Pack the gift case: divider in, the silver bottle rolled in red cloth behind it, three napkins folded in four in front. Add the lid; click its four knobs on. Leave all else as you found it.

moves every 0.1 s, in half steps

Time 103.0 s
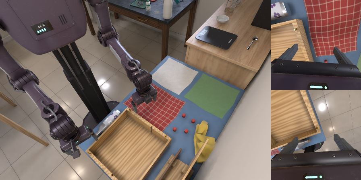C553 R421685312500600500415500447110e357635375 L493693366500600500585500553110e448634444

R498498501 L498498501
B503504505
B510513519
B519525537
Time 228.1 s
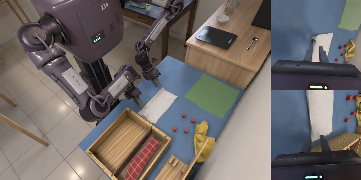C553 R487713379539585465562448441027e446633331 L516713412540585466565447446020e541618479

R505474507518510512505e454524488 L511474511512496519525e509436559
R505478507517510510500e467520498 L512476508511496517500
R504480511515506511500e467524509 L508480510510496515500
R509478516515506509500e427552534 L506480510510496515500
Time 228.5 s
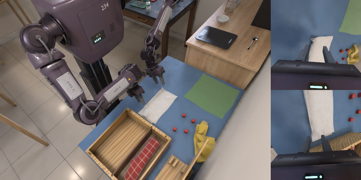C553 R489708381529592475562462431032e437638330 L519709414530592474573461444043e542607489

R506480509514508507504e388574565 L508482510510496515508
R502482499513512510500e387570595 L515482509510496515500
R504482499513516510500e416550612 L523482508510492515507
R509486501512522508500e454528594 L534488504510488513500
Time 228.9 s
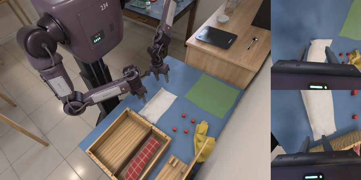C553 R490705382519597483556475421036e414652351 L524704415520596482579473445058e542602491

R516492502510528504504e482514568 L540496499509486511507
R519494503510530503500e496508545 L544496491506486510500
R518496501508530503500e500504532 L546496490506486509507
R516496502508530503500e504502526 L544496491506484509500
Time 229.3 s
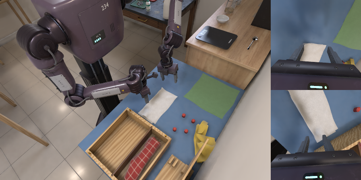C553 R494704382511598487537483409040e412654363 L534704414515598489587482454072e544602488

R515496505508530503503e507500523 L542496492506484509507
R517496504510530503500e513500523 L544498491506484509500
R517498504510530503500e519498525 L546498490505484507507
R517498504508530503500e520498524 L544498491505486507500
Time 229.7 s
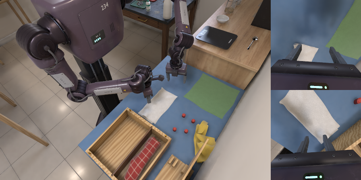C553 R498704383506600492515491402043e414654369 L545704412509599494593489464086e547603484

R517496504508532503503e522498521 L546496490504486509507
R517496504508532503500e521498520 L544496491504484509500
R514496503507528501500 L540496492505486507500
R509498501504516500500 L522496495503492503500
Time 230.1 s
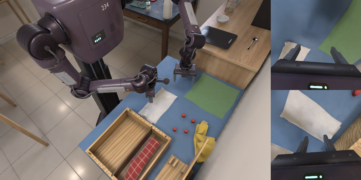C553 R502703384502600496495496400046e417654374 L554703411504600498596496473093e548603479

Re498500494 L506496498
hold
Re490502487
R503498501502508499500 L507498497501496502506
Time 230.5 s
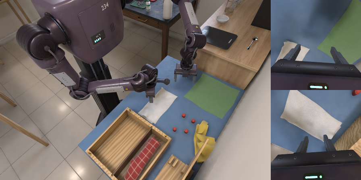C553 R503703384502600497492497400046e416654372 L555703410503600498597496475093e548603479

R510498503504520500500 L527498493501490504500
R516500502505528502500 L540500488502486506509
R515502500503532501500 L540502486503484503500
R513504501502532499500 L537502485503484501511
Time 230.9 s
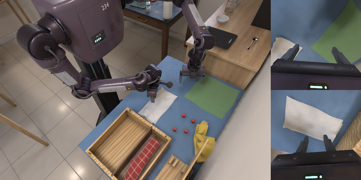C553 R506704384500600500473500404046e418654373 L562704408500600500599500484102e550605474

R511506500502532499500 L533502485500484500500
R509506501500532500500 L530502484499484498500
R511506500500532500500 L530502484499484498500
R513506499500530500500 L531502485500486500503
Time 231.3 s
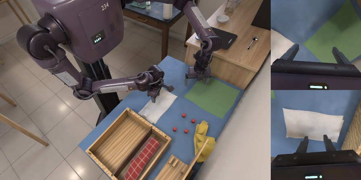C553 R509706384500600500447500415046e421653372 L571705404500600500600500498107e551606469

R511506500500528500500 L531504485500486500500
R508504499499524498500 L524502486499488498500
R504504499499518498500 L515500490499492498500
R498502501500510500500 L509498496500494500500
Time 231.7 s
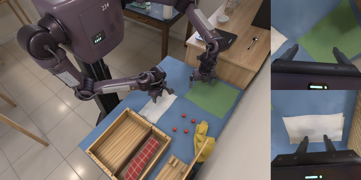C553 R512707384500600500434500425046e422653371 L576705401500600500600500506107e551607465

L502498499500498500500
R498498501
L496498500
hold
R498504501
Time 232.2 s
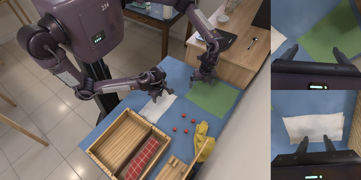C553 R512707384500600500434500425046e423653371 L577705401500600500600500507107e551607465

R498514501
R500528500
R500542500
R502550499
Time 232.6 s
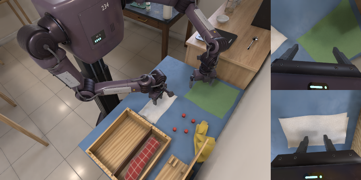C553 R512715384500600500434500425046e424653369 L577705401500600500600500507107e551607465

R503554501
R501546502
R501530502
R498518501
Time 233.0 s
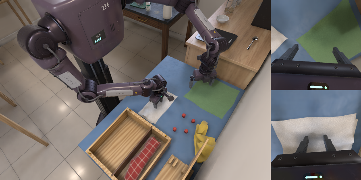C553 R513724385499600500434500425046e426652367 L577705401500600500600500507107e551607465

hold
hold
hold
R498500501
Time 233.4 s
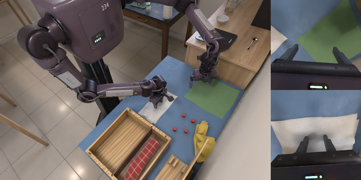C553 R513724385500600500434500425046e426652367 L577705401500600500600500507107e551607465

R498502501
R498504501
hold
R497502499
R497504499
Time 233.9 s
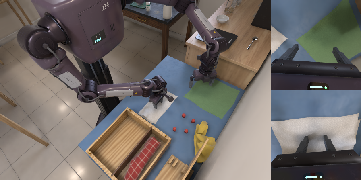C553 R513725385500600500434500425046e426652367 L577705401500600500600500507107e551607465

R497504499
R497506499
R497506499500500500494
hold
hold
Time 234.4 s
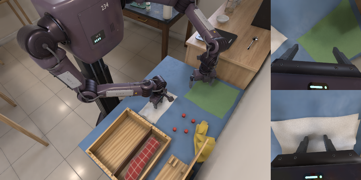C553 R513725385500600500434500425046e426652367 L577705401500600500600500507107e551607464

hold
hold
hold
R496506500500500500495
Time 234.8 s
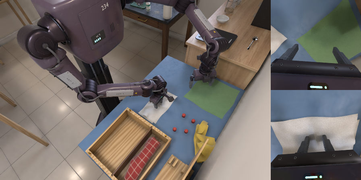C553 R513725385500600500434500425035e427652367 L577705401500600500600500507107e551607464

hold
R495508498
hold
R496506500500500500495
hold
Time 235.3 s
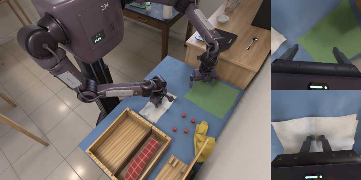C553 R513725385500600500434500425031e427652367 L577705401500600500600500507107e551607464

hold
R495508498
R495506498502500499494
hold
hold
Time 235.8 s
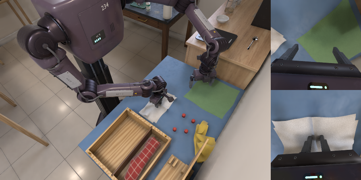C553 R513725385500600501434501425025e426652367 L577705401500600500600500507107e551607464

hold
R497508499500500500495
hold
R496506501
hold
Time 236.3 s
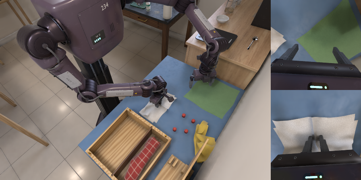C553 R513725385500600500434500425021e427652367 L577705401500600500600500507107e551607464

R496506500500500500494
hold
R496506500
R496508500
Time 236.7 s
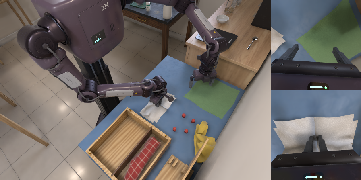C553 R513725385500600500434500425015e427652367 L577705401500600500600500507107e551607464

R496508500500500500495
hold
R496506500
hold
R496508500500500500497
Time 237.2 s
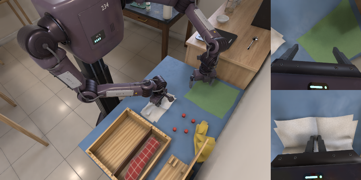C553 R513725385500600500434500425007e427652367 L577705401500600500600500507107e551607464

R496508500500500500497
R496506500500502500497
hold
R495508498
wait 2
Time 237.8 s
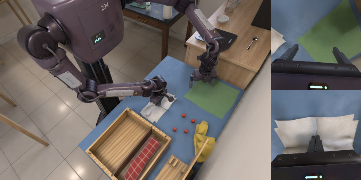C553 R513725385500600500434500425002e427652367 L577705401500600500600500507107e551607464

R495506498
hold
hold
R495508498
hold
R495506498500500500500
hold
hold
R495508498
hold
hold
R495506498
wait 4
R495508498
hold
hold
R495506498
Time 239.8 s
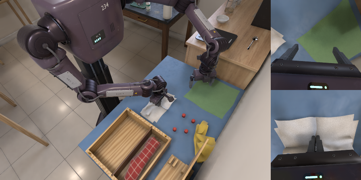C553 R513725385500600500434500425002e426652367 L577705401500600500600500507107e551607464

hold
hold
hold
hold
R495508498
hold
hold
R495506498
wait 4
R495508498
hold
hold
R495506498
hold
hold
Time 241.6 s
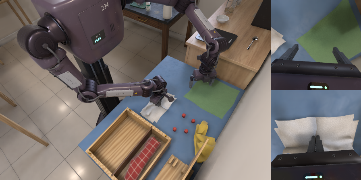C553 R513725385500600500434501425002e426652367 L577705401500600500600500507107e551607464

hold
hold
R495508498
hold
hold
R495506498
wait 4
R495508498
hold
hold
R495506498
hold
hold
R495506498500500500510
hold
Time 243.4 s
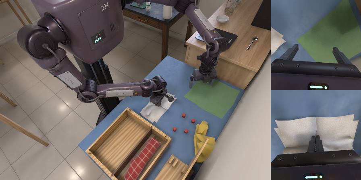C553 R513725385501600500434501425002e426652367 L577705401500600500600500507107e551607464

R495504498
hold
hold
hold
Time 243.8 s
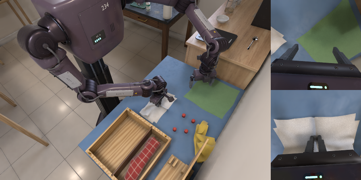C553 R513725385500600500434501425011e426652367 L577705401500600500600500507107e551607464

R496506500500500500508
hold
R493504499
hold
R493504499500500500509
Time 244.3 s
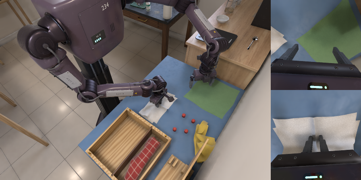C553 R513725385501600500434501425026e426652367 L577705401500600500600500507107e551607464

hold
hold
hold
R496506500501500502508
hold
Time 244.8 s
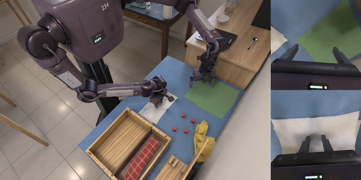C553 R513725385500600501434501425036e426652367 L577705401500600500600500507107e551607464

R493506499
hold
R493504499500502500508
R493506499
R493506499500500500500
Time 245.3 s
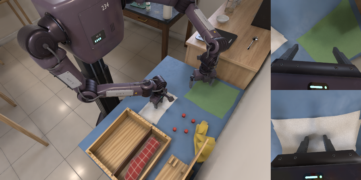C553 R513725385500600500434500425043e426652367 L577705401500600500600500507107e551607464

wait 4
R493504499
hold
hold
R493496499 L494498500500496500497
R493486499 L488498503500494500487
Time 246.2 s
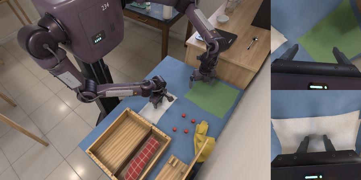C553 R513725385500600500434500425044e426653367 L576705401500600500600500509107e551607465

R497470499 L479498506500490500500
R495456498 L471498508500484500475
R486452493 L460500508500478500500
R476452484 L451502507500474500477
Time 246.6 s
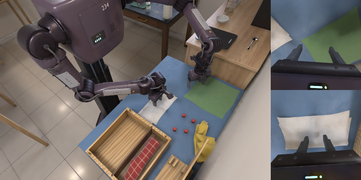C553 R512717384500600501434501425044e423653368 L570706403500600500598500520082e550608468

R465452473 L441502504499470498500
R458454465 L433504505500468500487
R455456462 L431504506500468500500
R456456462 L433504505500468500488
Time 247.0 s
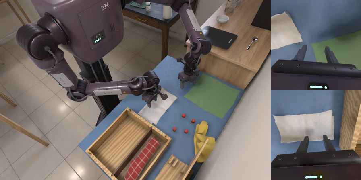C553 R502705376501600501434501425044e413654371 L555707404501600500589499545049e548610472

R457456463 L433506505500466500500
R456460462 L436508507500468500494
R452470457 L438510506500472500500
R450478451 L441510504500474500500e496510500
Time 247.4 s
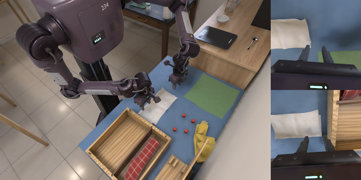C553 R492697367500600501434501425044e405654375 L541709406501600500576499565037e546613475

R451484449 L447512502500478500500
R455488451 L453512502500482500497
R465492462 L464510502501486502500
R478494477 L477506501500490500500
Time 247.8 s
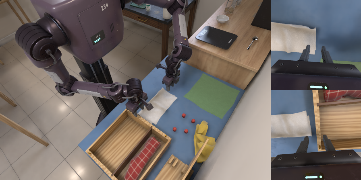C553 R484695357500600501434501425044e398653379 L533711406501600500567499575034e545616474

R489498489
hold
hold
L497498499
hold
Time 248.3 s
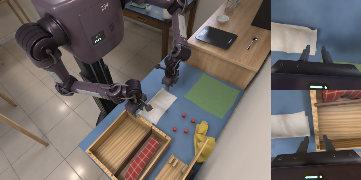C553 R483695356500600501434500425044e398653379 L532712406501600500566499575034e544616474

L497506499498500501500
L499514496
L499526496499500503500
L497534493
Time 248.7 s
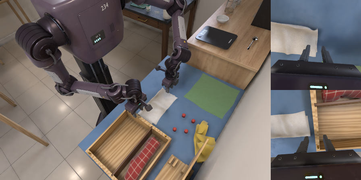C553 R483695356500600500434500425044e398653379 L532715405499600499566501575034e544617474

L497538493496500501500
L497536493496500501500
L498528494
L499518496498500501500
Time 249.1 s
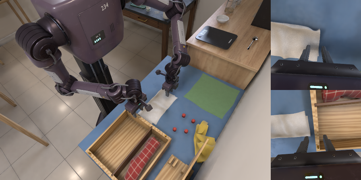C553 R483695356500600500434500425044e398653379 L532724403498600497565503575034e542621472

hold
L498500501
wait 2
L497500499
L497504499
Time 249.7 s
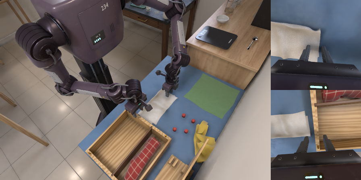C553 R483695356500600501434500425044e398653379 L532725403498600497565504575034e542621472

L497506499
L498504501
L498504501
L498506501
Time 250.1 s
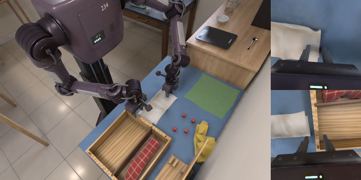C553 R483695356500600501434500425044e398653379 L532726403498600497565504576034e542621472

hold
hold
L496506500500500500495
hold
L495504498498500501491
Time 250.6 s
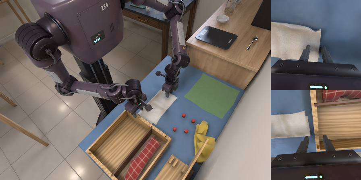C553 R483695356500600501434500425044e398653379 L532726403498600497565503576030e542622472

L494504496
L495504498500500500496
hold
L495504498498500501495
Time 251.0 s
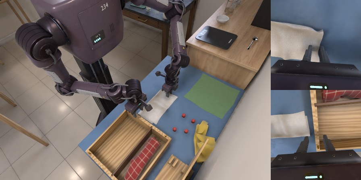C553 R483695356500600500434500425044e398653379 L532726403498600497565504575023e542622471

L492504497
L493504499500500500496
L492506497
L494506496501500502496
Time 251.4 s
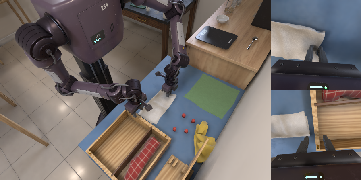C553 R483695356500600501434500425044e398653379 L531726402497600496565505575015e542622471

L494504496
L493504499500500500497
L492506497
L493506499500502500497
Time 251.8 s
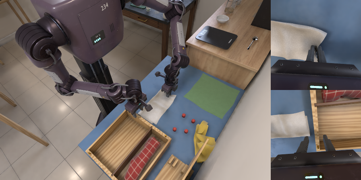C553 R483695356500600501434500425044e398653379 L531725401497600496565505575009e541622471

L492506497
L492506497499500503500
hold
L493506499
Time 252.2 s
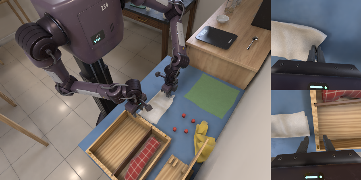C553 R483695356500600500434500425044e398653379 L530725401496600495566507575005e541622471

hold
hold
L494504500
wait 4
Le483518507
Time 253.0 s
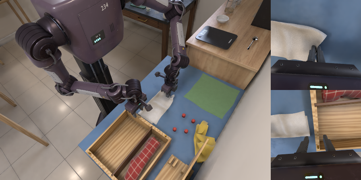C553 R483695356500600501434500425044e398653379 L530725400496600495566507575004e541622471

Le467532515
Le463538515
L496504500e460538514
Le457538511
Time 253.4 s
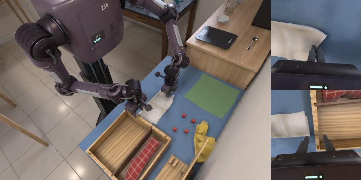C553 R483695356500600501434500425044e398653379 L530725400496600495566507575004e534630474

Le454536510
Le454536508
Le450536505
Le448536504
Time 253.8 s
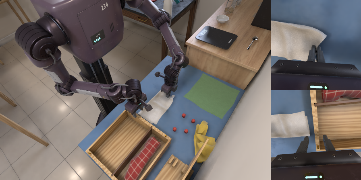C553 R483695356500600501434500425044e398653379 L530725400496600495566507575004e524637477

Le444536501
Le443536497
Le439534494
Le438530491
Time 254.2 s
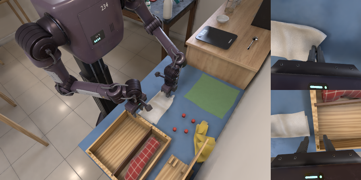C553 R483695356500600501434500425044e398653379 L530725400495600494566507575004e511645476

Le436528487
Le436526485
Le437522482
Le439518482
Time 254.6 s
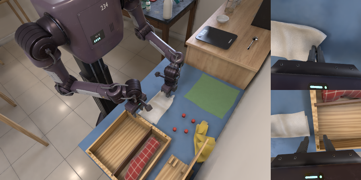C553 R483695356500600501434500425044e398653379 L530725400495600494566507575004e498650473

L496504501e441516481
Le446512483
Le449508486
Le454504486
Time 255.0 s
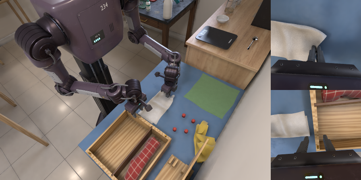C553 R483695356500600501434500425044e398653379 L530725400496600495566507575004e487653469

Le442504485
Le457502489
Le468500496
Le471498497
